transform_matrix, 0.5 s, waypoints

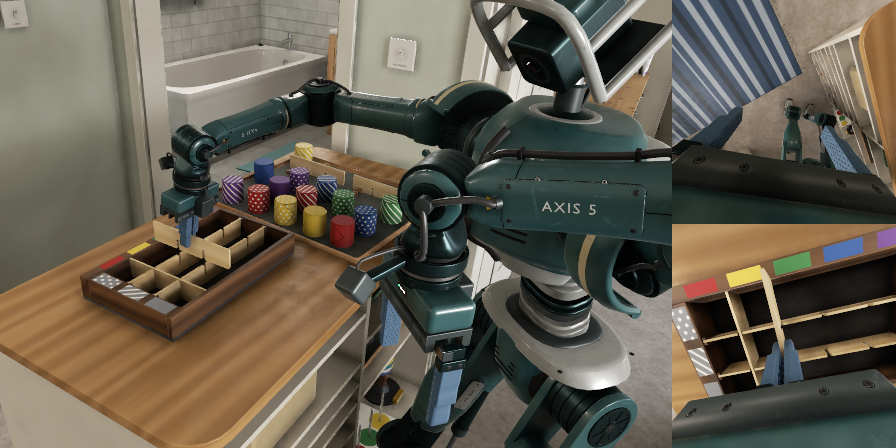R 557 -357 93, 10 -12 -99, -74 -67 1, 3. L 370 259 252, 0 0 -100, 0 -100 0, 110. Base. Camera 609 661 659, -30 -84 -46, -95 31 6
right matrix: 0.662 -0.743 0.100 0.557 -0.733 -0.669 -0.119 -0.357 0.155 0.005 -0.988 0.093; gripper: 0.003
left matrix: 1.000 0.001 0.001 0.370 0.001 -1.000 0.000 0.259 0.001 0.000 -1.000 0.252; gripper: 0.110
base: 0.000 0.000 0.000

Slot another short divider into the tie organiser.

right matrix: 0.662 -0.743 0.100 0.557 -0.733 -0.669 -0.119 -0.357 0.155 0.006 -0.988 0.069; gripper: 0.000
